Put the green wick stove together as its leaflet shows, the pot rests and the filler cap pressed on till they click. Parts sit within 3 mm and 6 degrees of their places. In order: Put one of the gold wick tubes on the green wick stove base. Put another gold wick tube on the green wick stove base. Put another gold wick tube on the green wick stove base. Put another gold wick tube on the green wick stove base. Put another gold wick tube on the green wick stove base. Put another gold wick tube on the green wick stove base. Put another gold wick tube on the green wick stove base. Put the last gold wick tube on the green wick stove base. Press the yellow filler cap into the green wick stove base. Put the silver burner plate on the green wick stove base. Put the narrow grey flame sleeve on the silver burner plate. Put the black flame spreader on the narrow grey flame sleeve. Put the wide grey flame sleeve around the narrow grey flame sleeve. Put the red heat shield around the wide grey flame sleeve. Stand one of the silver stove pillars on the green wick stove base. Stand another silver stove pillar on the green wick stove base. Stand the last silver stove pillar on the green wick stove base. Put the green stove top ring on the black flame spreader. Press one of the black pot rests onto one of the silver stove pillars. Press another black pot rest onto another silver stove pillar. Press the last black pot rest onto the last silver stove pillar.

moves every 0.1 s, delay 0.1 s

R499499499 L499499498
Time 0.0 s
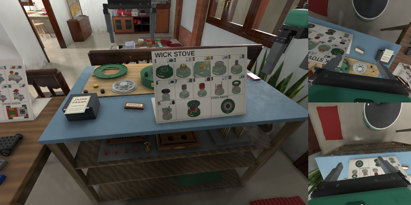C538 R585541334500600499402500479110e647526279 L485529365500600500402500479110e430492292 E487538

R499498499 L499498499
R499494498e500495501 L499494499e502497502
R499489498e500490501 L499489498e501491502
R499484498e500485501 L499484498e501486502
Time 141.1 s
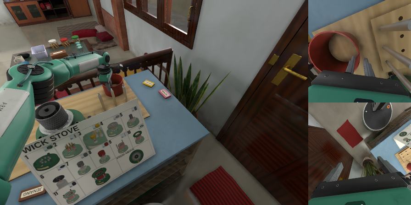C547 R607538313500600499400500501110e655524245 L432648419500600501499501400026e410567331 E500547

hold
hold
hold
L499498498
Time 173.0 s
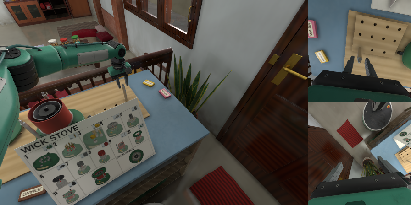C547 R607538313500600499400500501110e655524245 L458633405500600501413500451034e405556330 E500547

L499508498
hold
L499500499
L499499499500500500466
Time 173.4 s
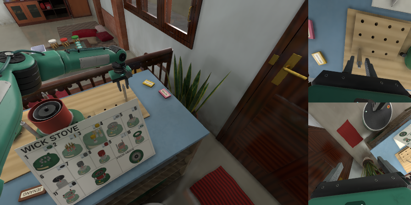C547 R607538313500600499400500501110e655524245 L458636405500600501413500451034e406557330 E500547

hold
hold
hold
L499498499
L499494499
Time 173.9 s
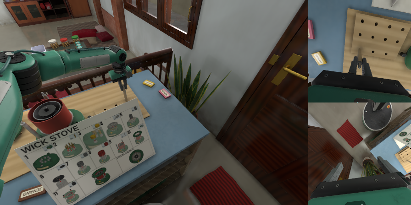C547 R607538313500600499400500501110e655524245 L458636405500600501413500451015e406557330 E500547

L499489499
L499484499
L499480498
L494476493500497500500
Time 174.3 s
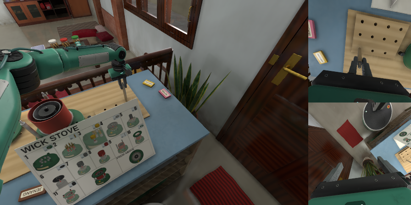C547 R607538313500600499400500501110e655524245 L458631405500600501413500451015e405554330 E500547

L488474487500494500500e484484493
L479474479500492500500e474482488
L472474472500491500500e465482482
L467477467499489499500e461484478
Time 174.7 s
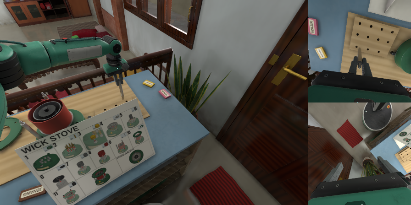C547 R607538313500600499400500501110e655524245 L451621399499600502418500443015e393546324 E500547

L466479465499489499500e461485475
L465483464499489500500e462487472
L465484464500489500500
L465485464500489500500
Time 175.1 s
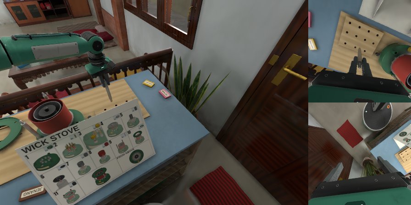C547 R607538313500600499400500501110e655524245 L437613384500600502428501431015e375540312 E500547

L464487464499489500500
L463489463499489500500
L463490463499489500500
L464492463500489500500e471500462
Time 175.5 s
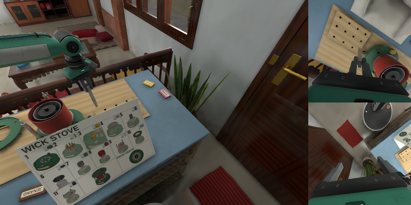C547 R607538313500600499400500501110e655524245 L420607368500600501442501418015e360539296 E500547

L465495464500489500500
L470498469499491500500
L476502475499493500500
L484507484500495500500
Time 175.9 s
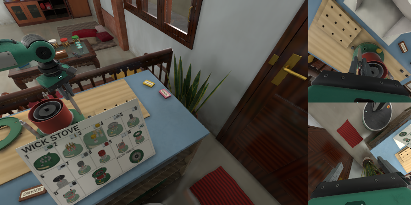C547 R607538313500600499400500501110e655524246 L408606356500600501453501412015e350542282 E500547

L492510492500497500500
L497509496
L499506498
hold
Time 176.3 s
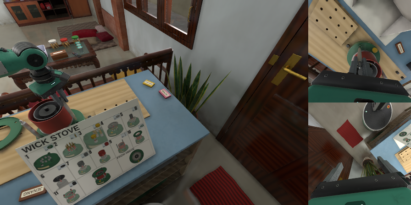C547 R607538313500600499400500501110e655523246 L405610353500600501456501410015e348544279 E500547

hold
hold
L500505498500499500500
L501512498
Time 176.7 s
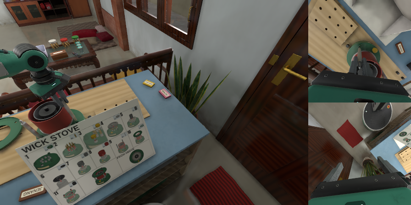C547 R607538313500600499400500501110e655524246 L405612353500600501456501410015e348544279 E500547

L500512499
L500510499
L500510499
L500512499e502500504
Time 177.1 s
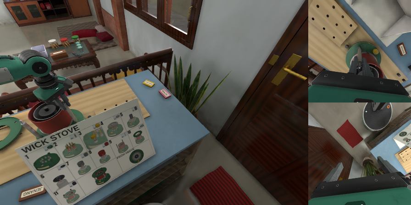C547 R607538313500600499400500501110e655523246 L405617353500600501457501410015e348546280 E500547

L500512499
L500510498
L500505498
L500501499
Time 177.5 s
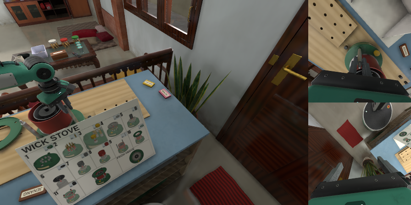C547 R607538313500600499400500501110e655524246 L405622353500600501457501410015e348546281 E500547

hold
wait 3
L500499499500500500510
L500499499500500500506
hold
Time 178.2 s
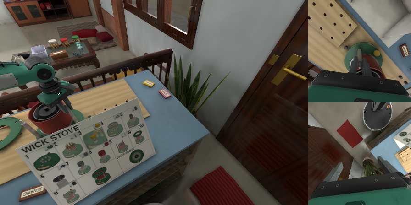C547 R607538313500600499400500501110e655524246 L405622353499600501457500410021e349546281 E500547

hold
L500495499
L500487499
L500478499
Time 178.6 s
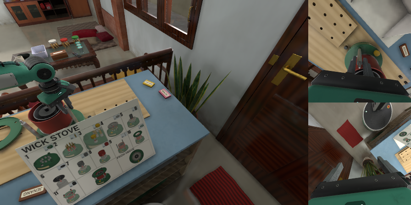C547 R607538313500600499400500501110e655524246 L405620353499600501457500410021e348545280 E500547

L500469499
L500461499
L500454499e501485497
L500451499e502483498
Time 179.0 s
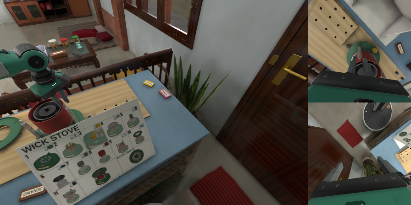C547 R607538313500600499400500501110e655524246 L405606353500600501457501410021e348541278 E500547

L500450499e503485500
L500456499500500500500e503487500
L500466500
L500478499
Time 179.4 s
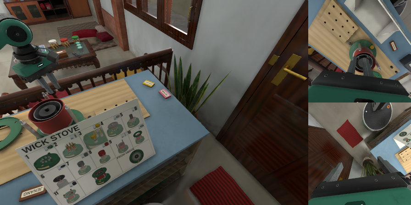C547 R607538313500600499400500501110e655524246 L405586353500600501457501410021e349536278 E500547

L500487499
L499493499
hold
hold
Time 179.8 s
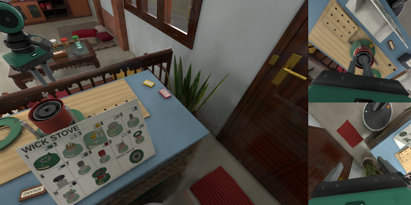C547 R607538313500600499400500501110e655524246 L405581353499600501457501410021e349535278 E500547

hold
hold
hold
L499500499
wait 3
B498504505
B493515519
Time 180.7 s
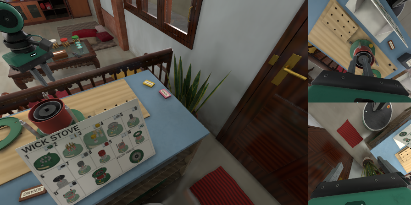C547 R607538313500600499400500501110e655524246 L405582353499600501457501410021e348535277 E500547

B487528536
B482537548
B481538550
B485531541
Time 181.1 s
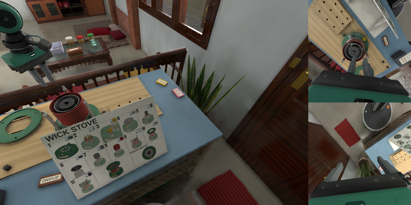C547 R606537313501600499400501501110e656523245 L404582352500600501457501410021e350535277 E500547

B492518524
hold
hold
hold
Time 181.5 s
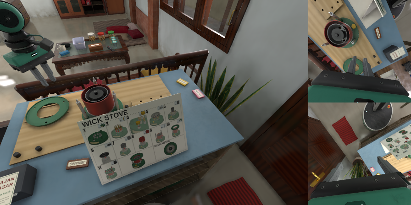C547 R608538314500600499400500501110e657524246 L406582353500600501457501410021e351535279 E500547

hold
hold
hold
hold
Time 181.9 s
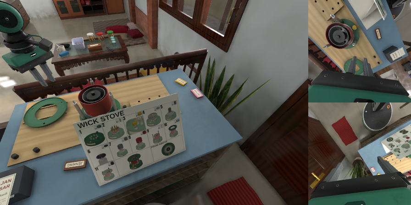C547 R607538313500600499400500501110e656524246 L405582353500600501457501410021e350535278 E500547

hold
hold
L499500499500500500540
L493504499500501500540
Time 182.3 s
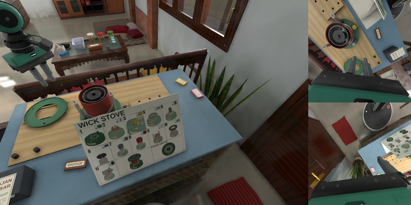C547 R607538313500600499400500501110e655524246 L404582353499600501457501410029e349535277 E500547

L487511501500501500540
L480519503500502500522
L473525505500503500500
L467531506500503500500
